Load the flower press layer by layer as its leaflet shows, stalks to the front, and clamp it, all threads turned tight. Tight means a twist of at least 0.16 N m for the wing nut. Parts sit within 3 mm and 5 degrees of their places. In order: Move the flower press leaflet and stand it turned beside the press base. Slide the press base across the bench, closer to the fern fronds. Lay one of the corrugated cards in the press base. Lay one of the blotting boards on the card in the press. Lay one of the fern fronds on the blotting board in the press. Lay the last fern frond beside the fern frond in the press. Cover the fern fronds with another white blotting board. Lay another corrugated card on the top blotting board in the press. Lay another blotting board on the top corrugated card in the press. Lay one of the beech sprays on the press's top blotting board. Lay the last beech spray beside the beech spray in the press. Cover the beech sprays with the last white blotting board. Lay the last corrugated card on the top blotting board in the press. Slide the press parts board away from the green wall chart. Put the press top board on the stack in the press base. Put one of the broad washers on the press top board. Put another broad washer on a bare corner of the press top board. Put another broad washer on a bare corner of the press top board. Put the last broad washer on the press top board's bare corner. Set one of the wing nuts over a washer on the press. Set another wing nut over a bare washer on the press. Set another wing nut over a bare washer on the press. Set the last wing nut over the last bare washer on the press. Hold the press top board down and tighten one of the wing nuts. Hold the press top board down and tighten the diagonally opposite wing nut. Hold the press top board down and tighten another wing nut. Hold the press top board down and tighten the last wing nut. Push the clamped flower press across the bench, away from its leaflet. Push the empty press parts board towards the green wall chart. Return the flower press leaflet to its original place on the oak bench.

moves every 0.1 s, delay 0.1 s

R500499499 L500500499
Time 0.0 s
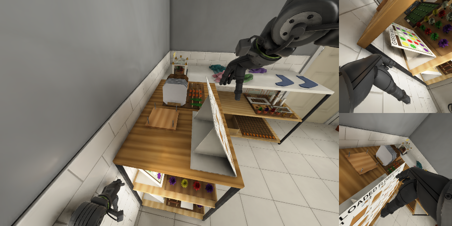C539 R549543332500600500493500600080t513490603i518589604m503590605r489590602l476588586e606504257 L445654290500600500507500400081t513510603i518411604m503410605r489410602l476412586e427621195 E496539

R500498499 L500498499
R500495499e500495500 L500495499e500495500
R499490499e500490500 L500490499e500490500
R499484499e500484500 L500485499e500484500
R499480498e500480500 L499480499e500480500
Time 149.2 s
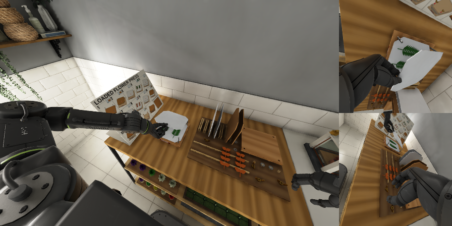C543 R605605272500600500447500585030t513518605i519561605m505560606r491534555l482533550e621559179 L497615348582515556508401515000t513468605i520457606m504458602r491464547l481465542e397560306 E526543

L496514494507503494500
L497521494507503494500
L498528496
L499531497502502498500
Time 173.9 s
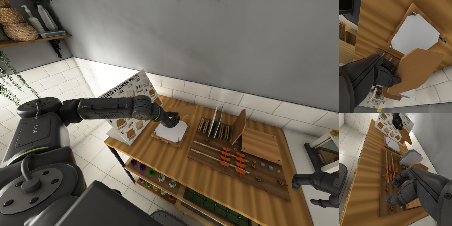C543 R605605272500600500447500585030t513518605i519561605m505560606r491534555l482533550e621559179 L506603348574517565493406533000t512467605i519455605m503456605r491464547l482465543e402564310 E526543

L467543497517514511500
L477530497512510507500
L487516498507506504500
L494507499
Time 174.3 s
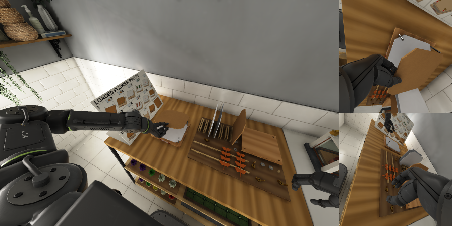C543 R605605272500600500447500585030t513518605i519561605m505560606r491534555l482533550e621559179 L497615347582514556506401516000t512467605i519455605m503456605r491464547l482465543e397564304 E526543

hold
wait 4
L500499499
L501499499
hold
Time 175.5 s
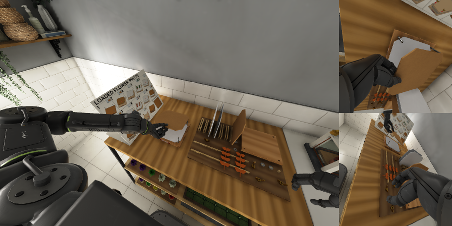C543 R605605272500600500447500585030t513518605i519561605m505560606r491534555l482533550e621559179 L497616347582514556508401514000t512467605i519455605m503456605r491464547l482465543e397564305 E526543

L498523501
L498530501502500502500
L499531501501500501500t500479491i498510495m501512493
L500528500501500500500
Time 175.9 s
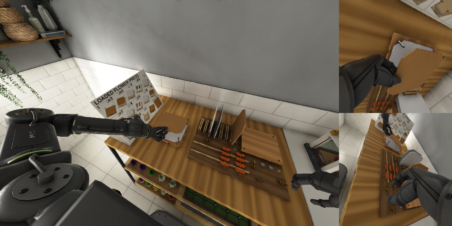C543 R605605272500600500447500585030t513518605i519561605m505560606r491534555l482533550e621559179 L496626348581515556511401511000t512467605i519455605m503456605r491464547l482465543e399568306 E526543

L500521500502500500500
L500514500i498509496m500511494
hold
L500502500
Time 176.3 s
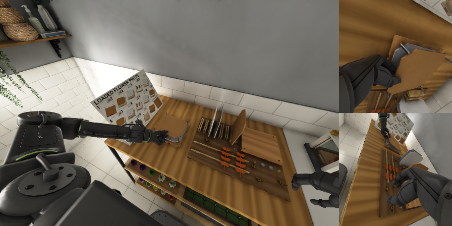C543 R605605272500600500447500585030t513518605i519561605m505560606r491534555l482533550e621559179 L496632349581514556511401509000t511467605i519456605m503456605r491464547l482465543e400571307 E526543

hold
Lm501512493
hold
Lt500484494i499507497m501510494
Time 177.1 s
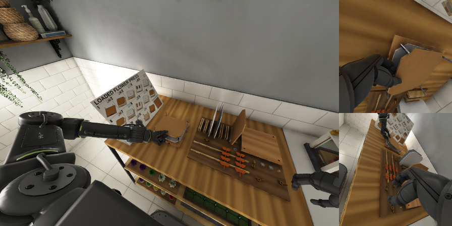C543 R605605272500600500447500585030t513518605i519561605m505560606r491534555l482533550e621559179 L497632349581514557511401510002t512469605i519454605m503455605r491464547l482465543e400571307 E526543

Lt500502500i500498500m499498500
Lt500505500i500495500m499495500r500501501l500500501
Li500495500m501495500r500501504l500501503
Lt501503499m502496500r500501503
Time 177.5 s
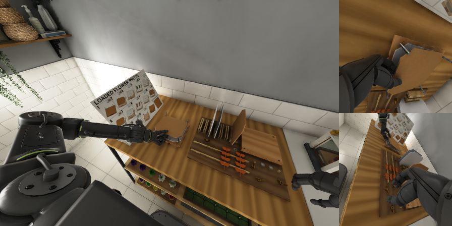C543 R605605272500600500447500585030t513518605i519561605m505560606r491534555l482533550e621559179 L497632349581514556511401510010t511473605i519449605m503451605r491465549l481466544e400571307 E526543

Lt501501500r500501506l501502503
L499500499499500500500t501500500m501498501l501501503
L498500498495500502500
L498501497490500505500m501498501r500500502
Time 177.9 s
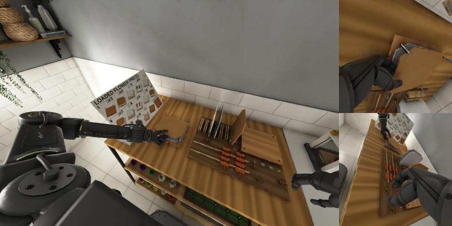C543 R605605272500600500447500585030t513518605i519561605m505560606r491534555l482533550e621559179 L496632348581516556511401512013t512474605i519448605m505449605r491466554l482467548e400571307 E526543

L498502496485500507500m501498500l500500502e506490509
L498502495482500509500
L497502493482500509500
L496502491484500508500
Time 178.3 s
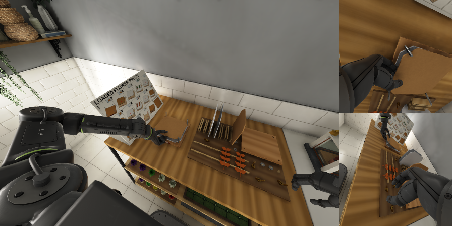C543 R605605272500600500447500585030t513518605i519561605m505560606r491534555l482533550e621559179 L495634347578535551521407531014t512474605i519448605m506447605r491466555l482467550e402568310 E526543

L495501488489500505500
L494500487m500501500
L494500486
L494500488
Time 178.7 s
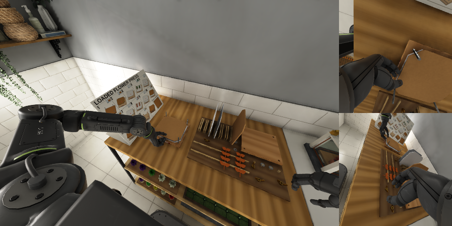C543 R605605272500600500447500585030t513518605i519561605m505560606r491534555l482533550e621559179 L494634342577543548525412540014t512474605i520448605m506447605r491466555l482467550e402567310 E526543

L496500492
hold
hold
hold
L499496497
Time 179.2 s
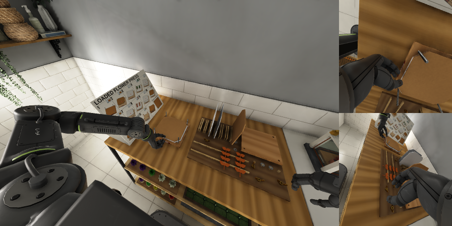C543 R605605272500600500447500585030t513518605i519561605m505560606r491534555l482533550e621559179 L493634341577543548525412540014t512474605i520448605m506448605r491466555l482467550e401566309 E526543

L498493495
L496491493
L496490493
L496490493
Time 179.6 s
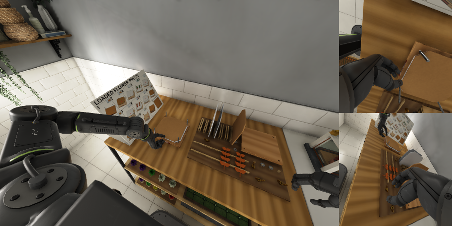C543 R605605272500600500447500585030t513518605i519561605m505560606r491534555l482533550e621559179 L492632339577543548525412540014t512474605i520448605m506448605r491466555l482467550e399565307 E526543

L497491494
L498494496
hold
L499499499
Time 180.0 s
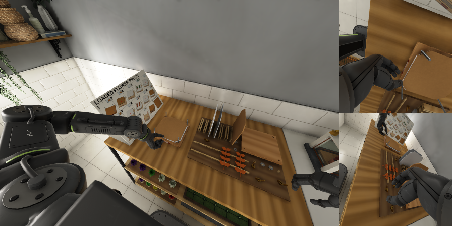C543 R605605272500600500447500585030t513518605i519561605m505560606r491534555l482533550e621559179 L491629337577543548525412540014t512474605i520448605m506448605r491466555l482467550e398564306 E526543

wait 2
Li500500501
Lt512495500i501490502m500496501r500500501
Lt532481493i503465499m500477504r500500514l501501505
Lt541466480i503449489m500451499r498477541l497493525
Lt531456468i501448478m498440488r493434539l490464537
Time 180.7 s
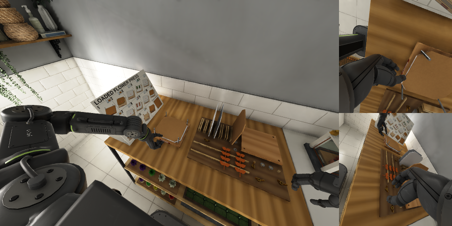C543 R605605272500600500447500585030t513518605i519561605m505560606r491534555l482533550e621559179 L491629337577543548525412540026t543459599i522416605m506425610r491466573l483468558e398564306 E526543

Lt505454463i500467480m498450480r494417514l483435519
Lt491468473i500483486r496437490l484440499
Lt491486489i500493493l495467489
Lt498500501i498502503m499491493r500492493l500488491
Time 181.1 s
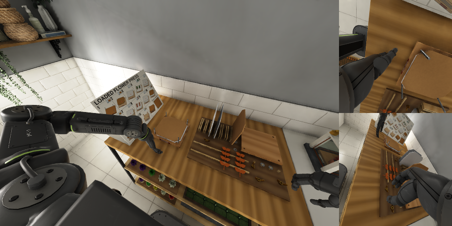C543 R605605272500600500447500585030t513518605i519561605m505560606r491534555l482533550e621559180 L491629338577543548525412540017t550414563i522383585m504387599r485384588l465403578e398564306 E526543

Lt498512508i494529519m499525506r501515509l502501501
Lt491523511i492556523m500564494r504559511l505532511
Lt481533507i495567514m501574468r506580483l512562497
Lt473538499i498550502m502549461r505563461l513559473
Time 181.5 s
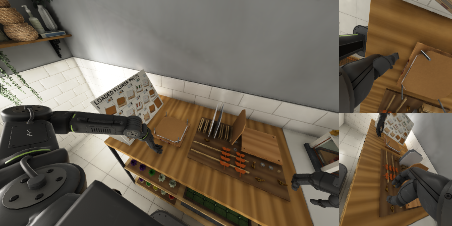C543 R605605272500600500447500585030t513518605i519561605m505560606r491534555l482533550e621559179 L491629337577543548525412540000t540434574i514432608m504447594r489440597l476434587e398564306 E526543

Lt480527494i500523498m501516472r503527460l505534464
Lt487516496i499506499
Lt494506497i500502499m500501495r500500493l503500494
Li500503499m500500496r500500497l501500497
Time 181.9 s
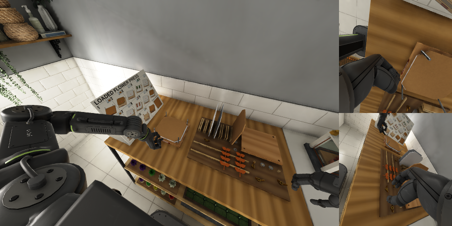C543 R605605272500600500447500585030t513518605i519561605m505560606r491534555l482533550e621559179 L491629337577543548525412540000t520462569i514456606m505463566r492467557l481468552e398564306 E526543

L499496501497497499500t498501498i501504499
L499491504494492499500i501504499r500500499
L498484509489485499500i500502499
L498478513484480498500
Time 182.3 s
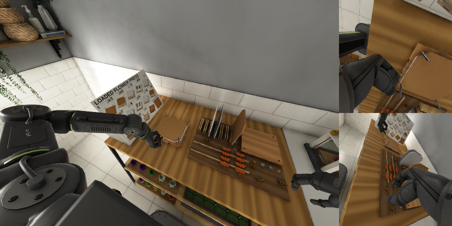C543 R605605272500600500447500585030t513518605i519561605m505560606r491534555l482533550e621559179 L491627339573546551520414548000t518462567i515461604m505463563r491466556l481468550e398563306 E526543

L497474516480475498500
L497471517479473497500i500501500
L497471518478472498500
L497470519478472497500i500501500
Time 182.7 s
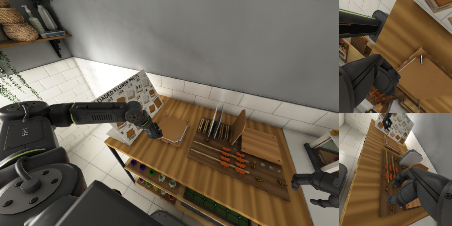C543 R605605272500600500447500585030t513518605i519561605m505560606r491534555l482533550e621559179 L489618345556558559498430571000t518463567i515461604m505463563r491466555l481468550e399561308 E526543

L497470520478472497500i500499500
L497471520478472497500
L496474520478472498500
L496479520478471498500
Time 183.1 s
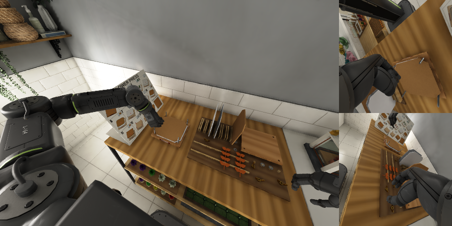C543 R605605272500600500447500585030t513518605i519561605m505560606r491534555l482533550e621559179 L487608353537573557469452582000t518463567i515462604m505463563r491466555l481468550e402560311 E526543

L496491520478471498500e510496510
L496503520478471497500i500499501
L496514520478472497500
L496519521478472497500
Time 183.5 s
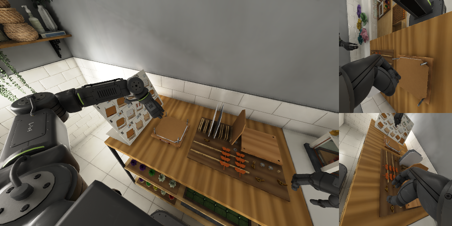C543 R605605272500600500447500585030t513518605i519561605m505560606r491534555l482533550e621559179 L485608360521587544439476575000t518463567i515461604m505463563r491466555l481468550e406560315 E526543

L496522521478472498500
L496523521478472498500
L495524521479471498500
L495524521479472498500
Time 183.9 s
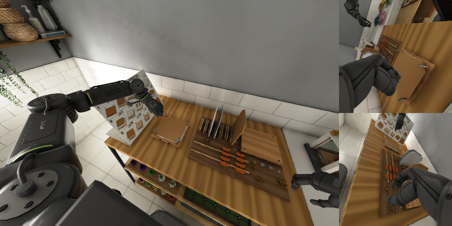C543 R605605272500600500447500585030t513518605i519561605m505560606r491534555l482533550e621559179 L484617367511597524415497553000t518463567i515460604m505463563r491466555l481468550e411563318 E526543

L495523521480473498500
L495521519481474498500
L496517515485479498500
L497512510490485499500
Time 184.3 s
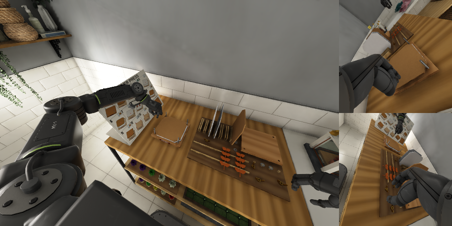C543 R605605272500600500447500585030t513518605i519561605m505560606r491534555l482533550e621559179 L482625374510599502403509523000t518463567i515460604m505463563r491466555l481468550e416568321 E526543

L498506505495492500500
L499502502498497500500
hold
hold
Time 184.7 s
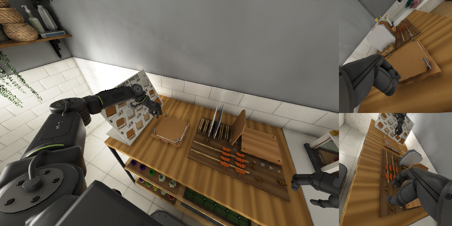C543 R605605272500600500447500585030t513518605i519561605m505560606r491534555l482533550e621559179 L482627375510599498402510515000t518463567i515460604m505463563r491466555l481468550e417569321 E526543

hold
L500509499e504500503
L500518499
L500524499
L500525499
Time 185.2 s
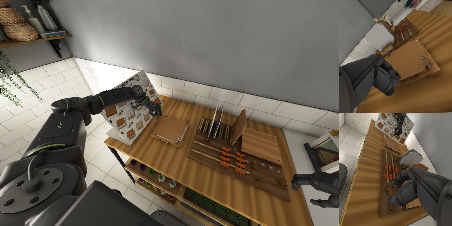C543 R605605272500600500447500585030t513518605i519561605m505560606r491534555l482533550e621559179 L482630375510599498402510515000t518463567i515460604m505463563r491466555l481468550e418570322 E526543

L501520498
L502512498
L503505497
L504501497
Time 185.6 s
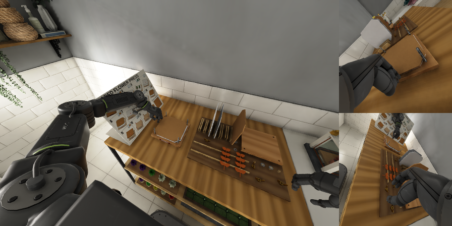C543 R605605272500600500447500585030t513518605i519561605m505560606r491534555l482533550e621559179 L483637375510599498402510515000t518463567i515460604m505463563r491466555l481468550e420572322 E526543

L505500497
hold
L500499499i500501500
L497497500i500499500
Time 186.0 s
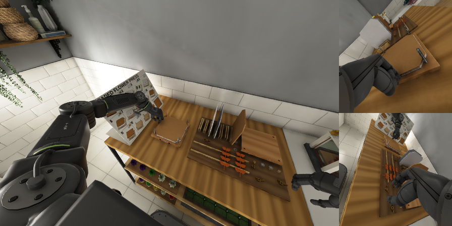C543 R605605272500600500447500585030t513518605i519561605m505560606r491534555l482533550e621559179 L484637374510599498402510515000t518463567i515461604m505463563r491466555l481468550e420572322 E526543

L496488501
L496478501
L496471500
L497471500
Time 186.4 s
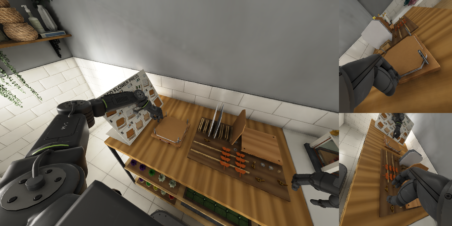C543 R605605272500600500447500585030t513518605i519561605m505560606r491534555l482533550e621559179 L483633375510599498402510515000t518463567i515462604m505463563r491466555l481468550e418570322 E526543

L499479499i499499501
L499490499500500500500
hold
hold
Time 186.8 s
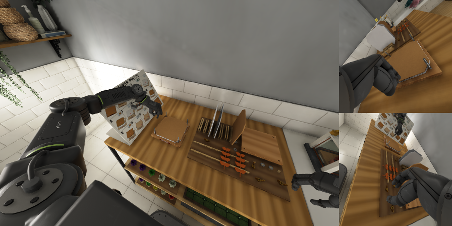C543 R605605272500600500447500585030t513518605i519561605m505560606r491534555l482533550e621559179 L482626375510599499402510515000t518463567i515461604m505463563r491466555l481468550e417568321 E526543

hold
L500495499
L499491499
L499488500
L499487500
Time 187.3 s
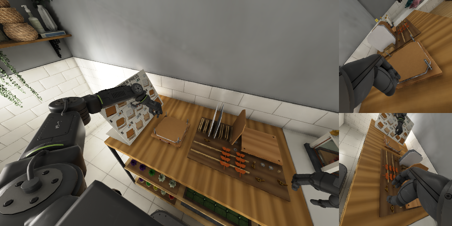C543 R605605272500600500447500585030t513518605i519561605m505560606r491534555l482533550e621559179 L482624375510599499402510515000t518463567i515460604m505463563r491466555l481468550e416567321 E526543

L499487500
L499488500
L500492499
L500496499
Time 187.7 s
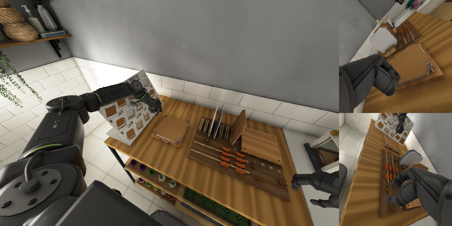C543 R605605272500600500447500585030t513518605i519561605m505560606r491534555l482533550e621559179 L482620375510599499402510515000t518463567i515460604m505463563r491466555l481468550e416566321 E526543

hold
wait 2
Lt500500502i500497501
Lt499502515i499485504m500500509
Lt497516532i501469504m499491527
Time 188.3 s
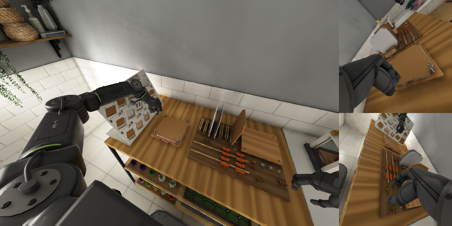C543 R605605272500600500447500585030t513518605i519561605m505560606r491534555l482533550e621559179 L482620375510599499402510515000t518463568i514459605m505463563r491466555l481468550e416566321 E526543

Lt496536534i502463501m499465539l501500500
Lt496544521i504470498m500454532
Lt498532506i505479496m501459515
Lt499517499i504488497m501476502
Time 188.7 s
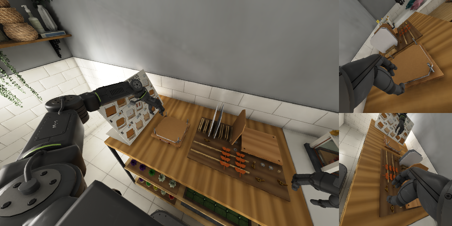C543 R605605272500600500447500585030t513518605i519561605m505560606r491534555l482533550e621559179 L482620375510599499402510515063t513499605i517419607m504427605r491466555l482468550e416566321 E526543

Lt500507499m501489500
hold
hold
L507493498501500500500t500491501i500506501m500507500e503494503
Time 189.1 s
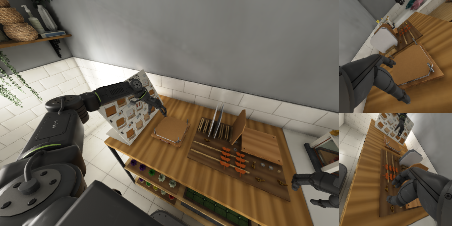C543 R605605272500600500447500585030t513518605i519561605m505560606r491534555l482533550e621559179 L482620375510599499402510515081t513510603i520411604m505410606r491466555l482468550e416566321 E526543

L518485496503501500500t500489501i500512501m500512499
L534473494506503500500t500488501i500512501
L548463492509504499500t500489500i500511500m500511500
L558455491511505499500t500488500i500511500m500512500
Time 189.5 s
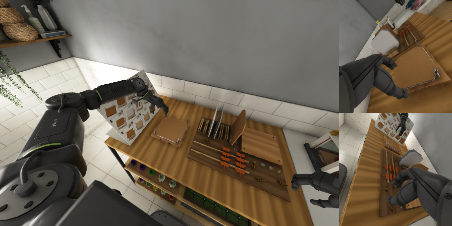C543 R605605272500600500447500585030t513518605i519561605m505560606r491534555l482533550e621559179 L490614374510599503402509518064t513498605i520423606m505422605r491466555l482468550e419563323 E526543

L563451490512506499500t500489500i500510500m500512501e527481515
L566452489512506499500t500488500i500511500m500512500
L567455489512506499500t500490500i500512500m500512500
L570466489512506498500t500490500i500512500m500512500
